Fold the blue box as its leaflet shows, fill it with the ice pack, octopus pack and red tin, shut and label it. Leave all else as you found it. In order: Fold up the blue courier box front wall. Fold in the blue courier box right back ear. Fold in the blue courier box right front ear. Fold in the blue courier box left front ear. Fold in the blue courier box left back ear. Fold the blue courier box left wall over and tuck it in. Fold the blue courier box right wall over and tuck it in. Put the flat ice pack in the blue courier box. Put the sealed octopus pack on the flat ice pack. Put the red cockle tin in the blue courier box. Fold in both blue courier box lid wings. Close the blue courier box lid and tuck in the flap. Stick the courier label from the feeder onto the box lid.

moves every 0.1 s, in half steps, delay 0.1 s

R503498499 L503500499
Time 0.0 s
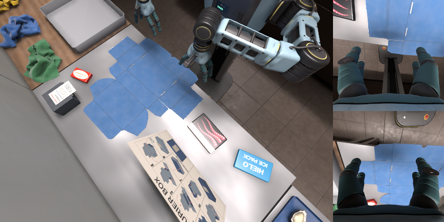C572 R472656415500600500576500435111t519434631i519566631m481566631r481434631e473613490 L527646343500600500425500566112t519566631i519434631m481434631r481566631e599604318

B499496497
B495484490
B490469481
L497496512 B486457474
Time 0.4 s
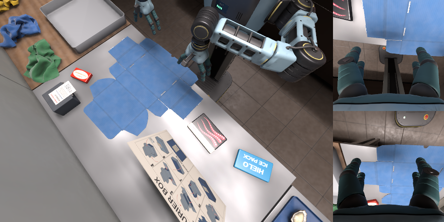C572 R470656421500600501574501433111t519434631i519566631m481566631r481434631e471613499 L522647348500600501426499568112t519566631i519434631m481434631r481566631e592604324

B484451470
B483450470
B485456473
B489467480
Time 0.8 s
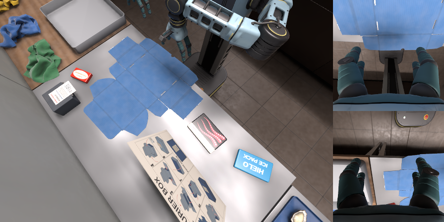C572 R457656453501600500568499426111t519434631i519566631m481566631r481434631e466613527 L503646376501600500432501574112t519566631i519434631m481434631r481566631e572603342

B495483489
hold
R506498492
hold
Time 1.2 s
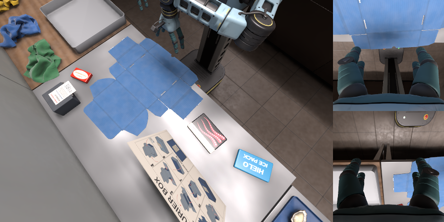C572 R456656458500600500566500425111t519434631i519566631m481566631r481434631e465613532 L501647379500600500434500575112t519566631i519434631m481434631r481566631e569604346

hold
hold
hold
hold
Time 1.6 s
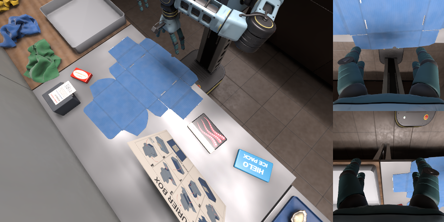C572 R456656459500600500566500425111t519434631i519566631m481566631r481434631e466613533 L500646380500600500434500575112t519566631i519434631m481434631r481566631e568603346

hold
hold
hold
R501498498 L503498499500498500500
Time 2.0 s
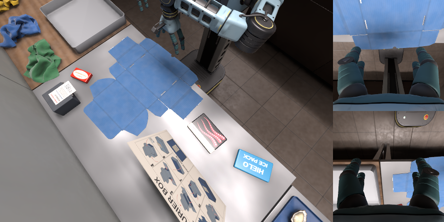C572 R456656458500600500566500425111t519434631i519566631m481566631r481434631e466613533 L501646380500600500434500575112t519566631i519434631m481434631r481566631e568604346

R493498478496500502500 L502500487501482503500
R482498452493498503500 L500502471501462506500
R466496417488496504500 L497506450503434509500
R454496390482496505500 L497508433504412512500
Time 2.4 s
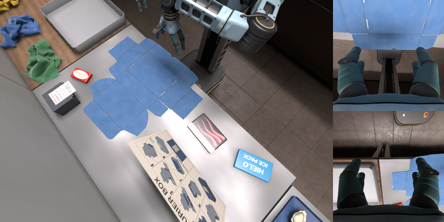C572 R453656452500600497567498426111t519434631i519566631m481566631r481434631e463611529 L500647377498600500422498563112t519566631i519434631m481434631r481566631e570604345

R443500370478494507500 L495510422504396515500
R439508361477494509500 L493512416506388516500
R437518357476494511500e468484397 L495514415509384516500
R438526355476494511500 L495518415509382516500
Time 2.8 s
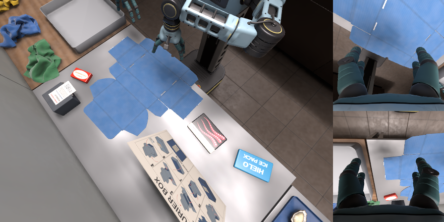C572 R443657431497599487569493428111t519434631i519566631m481566631r481434631e457609514 L498649364490599500401490509112t519566631i519434631m481434631r481566631e577606342

R438536355476494511500 L495522415511382517500
R437542357476494511500 L493528416512384518500
R439552361475496512500 L493532416517384518500
R440558363477496513500 L495536415518384519500e528514490
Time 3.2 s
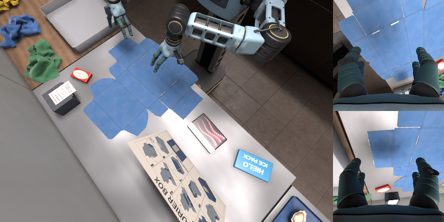C572 R433664408493597475572488432111t519434631i519566631m481566631r481434631e454609497 L497653350481598498417483447112t519566631i519434631m481434631r481566631e582608340

R444564371477496513500 L495540415520384521500e526518491
R447564381479496513500 L493544416521386519500e522520493
R456556403483498511500 L493548416523386520500
R467544427487498508500 L493550416524386521500
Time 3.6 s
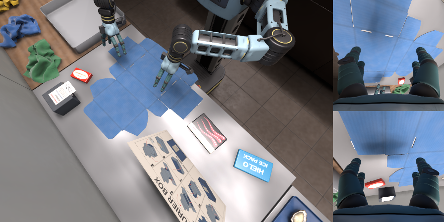C572 R424674389489593465574485435111t519434631i519566631m481566631r481434631e455615480 L495660337473596495466486407112t519566631i519434631m481434631r481566631e586611338

R480526455 L493554416526386522500
R490512479494500506500 L492558418527388525500
L493560421528392526500
R500500500 L492560425527398525500
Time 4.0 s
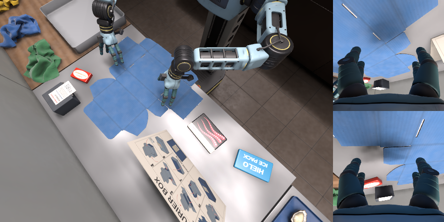C572 R421677383487592462575484435111t519434631i519566631m481566631r481434631e456618475 L493669323466594490528500404112t519566631i519434631m481434631r481566631e588616338

L495550436524414521500
L496540452518434517500
L497524472512458511500
hold
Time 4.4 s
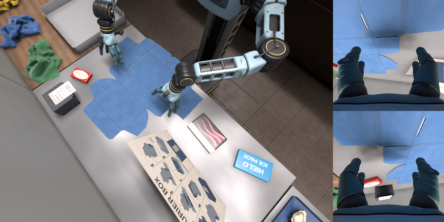C572 R421677383486591462575484435111t519434631i519566631m481566631r481434631e456618476 L492676314462591487563515424112t519566631i519434631m481434631r481566631e588620338

hold
hold
L502498501
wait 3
L503498502
R502498504 L502496504
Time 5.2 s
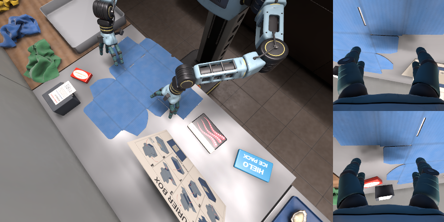C572 R421677383486591462575484435111t519434631i519566631m481566631r481434631e456618476 L492676313462591486566516426112t519566631i519434631m481434631r481566631e588621338

hold
hold
hold
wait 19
R498518499t500512500i500488500m500488500r500512500 L498518499
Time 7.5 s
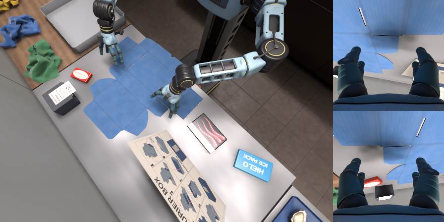C572 R421677383486591462575484435111t519434631i519566631m481566631r481434631e456618476 L492676313462591486565516426112t519566631i519434631m481434631r481566631e588621338

R493536496 L494538494
R492550494t500511500i500489500m500489500r500511500 L493552493
R495550497t500505501i500491502m500491502r500509502 L493550496
R506538506t500501500i500498500m500498500r500502500 L504536508
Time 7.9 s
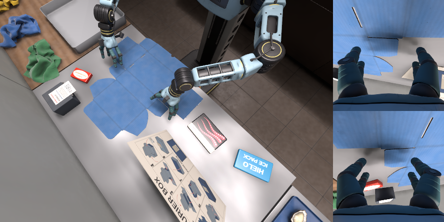C572 R420683382486591462575484435090t519447632i519553632m481553632r481447632e456621474 L491683312462591486566516426112t519566631i519434631m481434631r481566631e586623338

R518522519t500507501i500490501m500490501r500510501 L517520518e511502498
R534508532500502500500t500500499i500501499m500501499r500499499 L532508528e528494494
R549502542t500506500i500492500m500492500r500508500 L540500534500504500500
R558502551499504497500t501497499i500505499m500505499r500495499 L545500537500504500500
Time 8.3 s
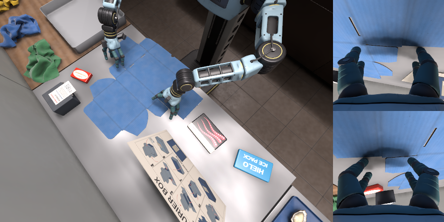C572 R424686386485591462575485435083t518449632i519549632m481549632r481451632e455621478 L495685316461591486565516426112t518566631i519434631m481434631r481566631e590623338

R564502555498506499500t501497499i500504499m500504499r500496499 L550500541500506500500
R571502559498508499500t501495499 L553500543500506500500
R574502562499508497500e494484563 L555500544500506500500e538500497
R571500559499506497500t501498500 L552500542502506501500e550500500
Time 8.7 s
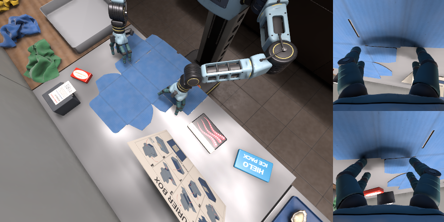C572 R434686394484591462572485433089t518446631i519552631m481552631r481448631e453618489 L502685322461591486563515424112t518566631i519434631m481434631r481566631e599622337

R564500552499506497500 L547500538502506501500e545498501
R552502542 L538500530
R537502532 L528500523501504498500t501500500
R523502520 L517500514
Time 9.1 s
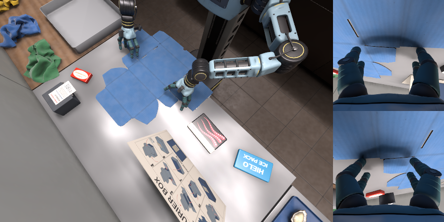C572 R443686401483591462571485431091t519445631i519553631m481553631r481447631e453617496 L509685327460591488561516422112t518566631i519434631m481434631r481566631e606622337

R512502511499502497500t501501501
hold
hold
hold
R504474498t500506500i500495500m500495500r500505500 L494476501t500494500i500506500m500506500r500494500
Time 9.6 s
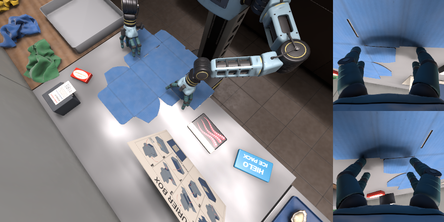C572 R444686402483591463570485431091t519445631i519553631m481553631r481447631e453616497 L510685328461591488560516422112t519566631i519434631m481434631r481566631e607622337

R513450494500498500500t500512498i500489494m500489494r500511494 L486454503500504500500t500488500i500512500m500512500r500488500
R539442500503486507500t500511497i500489494m500489494r500511494 L479448517498518496500t500488500i500512500m500512500r500488500
R569456508509470516500t500512488i500486487m500486487r500514487 L475460534496534492500t500489500i500511500m500511500r500489500
R593480519515456524500t500514487i500487491m500487491r500513491 L474480545492550487500t500490500i500511500m500511500r500489500
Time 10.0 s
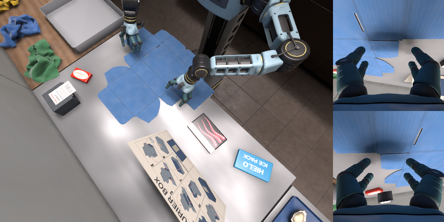C572 R449679402483591463575488435066t519458628i519541626m481541626r481459626e454614497 L507679330462592490554514417091t519553631i519446631m481446631r481554631e604620337

R609502525519444529500t500507499i500489499m500489499r500511499e501480484 L476496551491562484500t500493501i500510501m500510501r500490501
R614512528520438531500t500500498i500496495m500496495r500504495 L477504552491568482500t500497500i500503500m500503500r500497500
R615516529522436532500t500503494i500498494m500498494r500502494 L478506550491570482500t500496500i500506500m500506500r500494500
R615514529522436532500t500502493i500500494m500500494r500500494 L477504552489572481500t500486499i500520499m500520499r500480499
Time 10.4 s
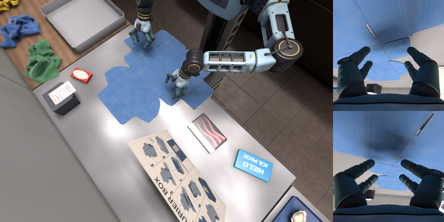C572 R466680406479592467592507461050t519465621i519531619m481532619r481468619e454611495 L503679337469595498524506403077t519546632i519454632m481454632r481547632e597620337

R614512531521436533500t500504494i500497494m500497494r500503494 L477504552489572481500t500497500i500505500m500505500r500495500
R614512531521434533500t499502499i500495498m500495498r500505498e510478435 L477504552489572481500t500503499i500496499m500496499r500504499e435490507
R615512529523434534500t500509497i500486494m500486494r500514494e512478421 L477506552489570481500
R614514531523434534500t500502499i500497499m500497499r500503499e517478410 L477506552489570481500
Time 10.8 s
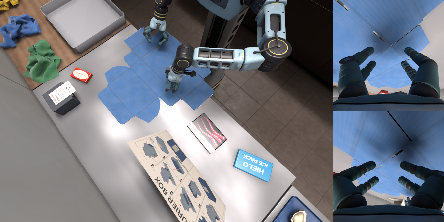C572 R484682410473591469596528497039t518471615i519527614m481527614r481473614e455608485 L500680346479598503485499401071t519544631i519457631m481457631r481543631e587619338

R614514531523436534500t500505497i500494497m500494497r500506497e525482399 L479506553489570481500t500502500r500503500
R616512527522436532500t500498499i500506501m500506501r500494501e536484389 L479504553492570480500
R615512522522436532500e550488379 L479504553491570482500
R611510517520440531500e560490379 L478502550491566482500
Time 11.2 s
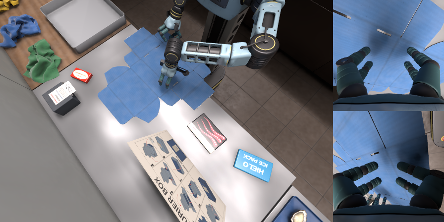C572 R502684414467589469584543534036t518473613i519526613m481526613r481474613e460605468 L496681354491600503448498414076t519546631i519454631m481454631r481546631e577618341

R600512516517448526500e566496390 L482504545491556484500
R573526520512462518500t500499500e552508419 L487512534493542488500
R542542523508476510500 L492522523496528492500
R520560521504488505500 L497532512
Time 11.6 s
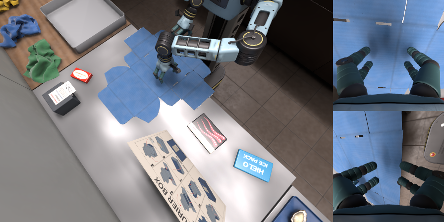C572 R515687417464587468567549556040t519471613i519528613m481528613r481472613e469606453 L494683359499600500427500431076t519546631i519454631m481454631r481546631e569618344

R505568511 L498538506
R488550492 L499542502
R472526474 L502540501
R456508461 L502530501
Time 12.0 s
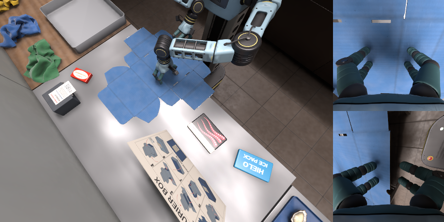C572 R514696416464587468565549558040t519471613i519528613m481528613r481472613e469611451 L494689360500600500425500433076t519546631i519454631m481454631r481546631e567620345

R453502459501500498500
R457484464506500494500e479474534
R466464472512500489500e477462542 Lt500499500i500499501
R476444479519500479500e478456550 Lm500499501
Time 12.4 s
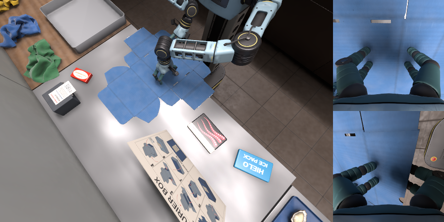C572 R507694411466589470566546559041t519471613i519529613m481529613r481472613e466608455 L494689360500600500425500433076t519547631i519454630m481454630r481546631e567621345

R479436481524500471500
R475436476529500467500i500499499m500499499
R467442471531500465500 Lt500499501i500499501
R453450466530500462500
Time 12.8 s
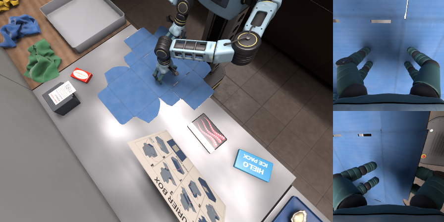C572 R504685408480597484572526564042t519471613i519530614m481530614r481472613e462603464 L494689360500600500426500433076t519547631i519454631m481454631r481546631e567621345

R440462464530500462500
R425480462530500462500i500498498 Li500499501m500499501
R417498462531500465500m500498498 Lt499498500
R422516462526500469500i500498498m500497498
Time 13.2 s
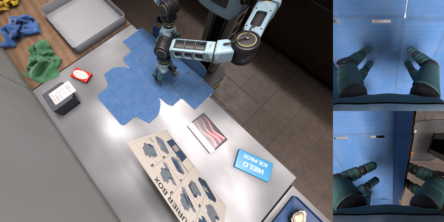C572 R494682403499600500575501566042t518471613i519529613m481530614r481472613e460606467 L493689360500600500426500433076t519547631i519455631m481455631r481547631e567621345

R436528467521500476500i500498498m500497497 Li500498501
R458528477 Lm500498501
R479516491
R501490513496500507500m500498498 Lm500498501
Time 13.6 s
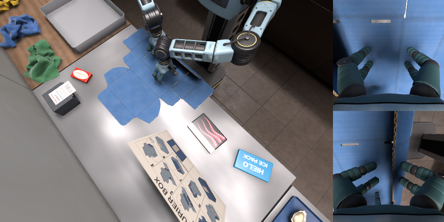C572 R486685399510599509574487566040t518471613i519528612m481528612r481472613e460611465 L493689360500600500426501433075t518546631i519455631m481455631r481547631e567621345

R520470535487500516500 Li500498500m500497500
R533468570479500524500m500499499 Lt500498501r500499501
R537482599477500528500i500500501
R514500615480500523500i500501501e478468601 Li500498500
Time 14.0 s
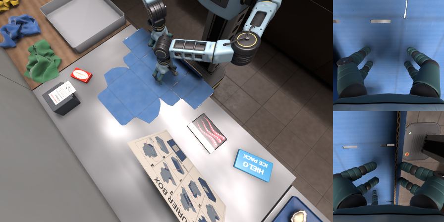C572 R490681407499600500575501566040t518471613i519527612m481527611r481472613e458606473 L493689360500600500426500433075t518546631i519454631m481455631r481546631e567621345

R485512615484500516500m500501500
R455518610m500501501 Li500497500r500498500
R437518602
R423510576503500499500 Lt500498500m500496500
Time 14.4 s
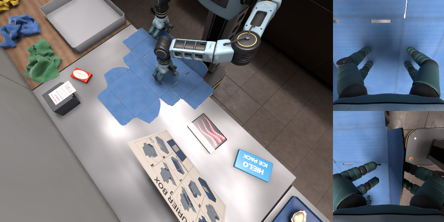C572 R485683424492599492574511566040t518471613i519528612m481528612r481472613e455605492 L493689360500600500426500433075t519546631i519454631m481454631r481546631e567621345

R416498543507500497500m500501501 L504520501500502500500
R425484490509500494500
R442474447512500489500e500486457
R475476418515500481500
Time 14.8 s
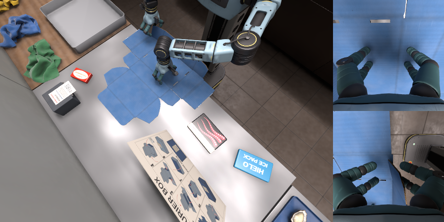C572 R473682427496600496575506566040t518471613i519528612m481530614r481472613e455606499 L493689360500600500426500433076t519546631i519454631m481454631r481546631e567621345

R505482410515500474500 L506520502
R532494416513502466500 Lr500499500
R548504429512502460500
R557512447514502457500m500498499
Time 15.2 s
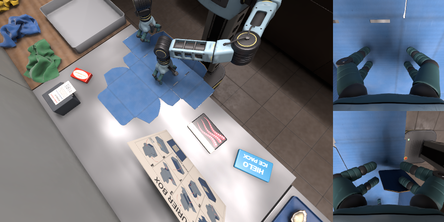C572 R475680414512599504574488566040t518471613i519528612m481529614r481472613e455606484 L493689360500600500426500433076t519546631i519454631m481454631r481546631e567620345

R561518463516504458500
R565524481519504457500m500499499 Lt499499500
R568528495521504458500
R567530504520504463500
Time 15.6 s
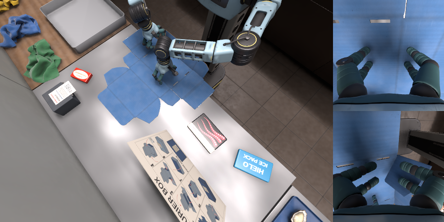C572 R485683410535593513570465562040t518471613i519528612m481528612r481472613e456613475 L493689360500600500426500433076t518546631i519454631m481454631r481546631e567620345

R559526508517504468500
R542518509512502479500
Rm500502501 Lr500499500
hold
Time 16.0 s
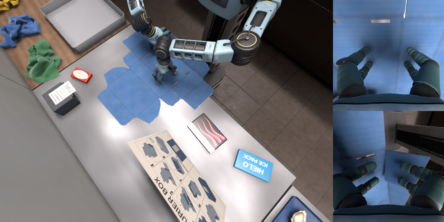C572 R493687411548586520565450558040t518471613i519528612m481527612r481472613e457618473 L493689360500600500426500433075t518546631i519454631m481454631r481546631e567620345

Lm500496500
Rm500502501
Rm500502501
Lr500500501
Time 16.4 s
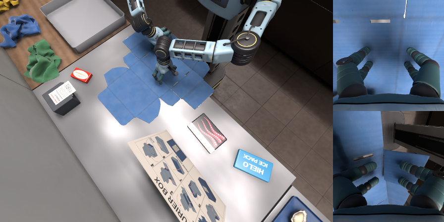C572 R493687411548585520565450558040t518471613i519528612m481528613r481472613e457618473 L493689360500600500426500433075t518546631i519454631m481454631r481546631e567620345

Rm500502501 Lt500500501
R501502498
hold
Lm500495500
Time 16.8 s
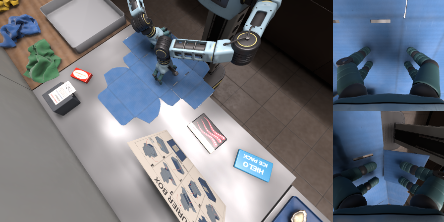C572 R493687411548585520565450558040t518471613i519528612m481529613r481472613e457618473 L493689360500600500426500433075t518546631i519454631m481454631r481546631e567620345

R501502498 Lr500499500
Lt500499500
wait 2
R484486502493498510500
R471470504487498520500m500501500
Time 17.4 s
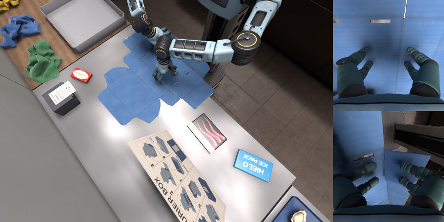C572 R493687411548586519565451558040t518471613i519528612m481529613r481472613e457618473 L493689360500600500426500433075t518546631i519454631m481454631r481546631e567620345

R457446507481496528500
R451426508481496528500 L506516502
R455400506487502520500 L508496506i500497501
R456390502491512511500m500500499e500444539 L517474514499502502500t501500500
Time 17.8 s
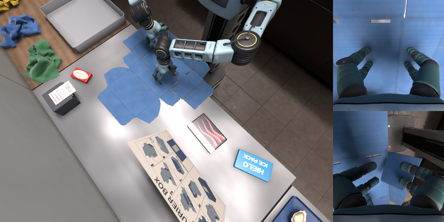C572 R485677412535593511570467563040t518471613i519528612m481529613r481472613e455610480 L493689360500600500426500433076t518546631i519454631m481453631r481547631e567620345

R446418490496532499500 L535470545498500503500
R433458484496552492500 L552474573496498507500i500500499m500502500
R424492480494566487500 L559488588494496506500t499500500i500502499m500503500
R418508479493574486500 L552498581494496506500t499500500m500504500
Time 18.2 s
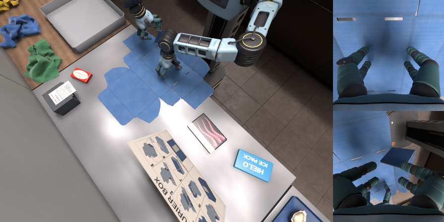C572 R476667409538593500582467547040t518471613i519528612m481528612r481472613e455606486 L500685369497600498426496433077t519546631i519452631m481451631r481546631e572618343

R419512477493576486500m500501501 L535520555i500502500
R421510478493578486500 L520538528498500503500i500501500
R423510478493578486500 L509532511494500508500
R425508479491578484500 L507512504487500516500
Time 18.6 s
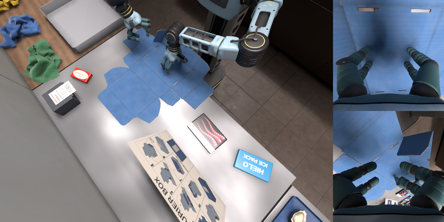C572 R463668405541589480591460511040t518471613i519528612m481529613r481472613e454610491 L504688375495600495427493432076t518546631i519454631m481454631r481546631e573619342

R423508478490578486500 L507504504481500521500r500501500
R423508478492578487500 L507502504476500525500
R423506475493578486500 L505502503478500522500
R423506475493576486500 L505504503482500519500
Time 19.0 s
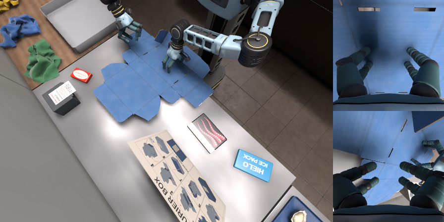C572 R451670401535584460584453475040t518471613i519528612m481529613r481472613e454612496 L504688376483597485428478434075t518546631i519454631m481454631r481546631e575618341

R429516477492568487500 Lr500500499
R436532481494556491500 Li500499501m500499501
R449558490494538494500e499516494 Lr500499500
R466578497498522496500e497528486
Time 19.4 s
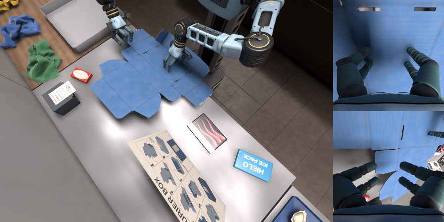C572 R440674398525581447569446451040t518471613i519528612m481529613r481472613e454614497 L505687376479596481429472435075t518546631i519454631m481455631r481546631e576618341

R482586495e498534482
R498578489e498532474
R518548473
R537518460
